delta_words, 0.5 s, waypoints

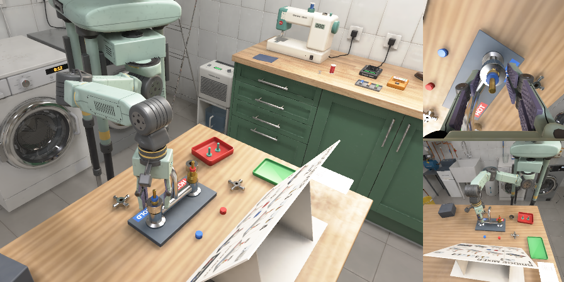R -109 594 595, 0 100 -1, -100 0 9, 46. Base. Camera 681, 3 56 83, 100 -6 0

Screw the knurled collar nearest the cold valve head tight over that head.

R left 6 near 4 tipaway 1 ccw 66 tipleft 1 B500500500
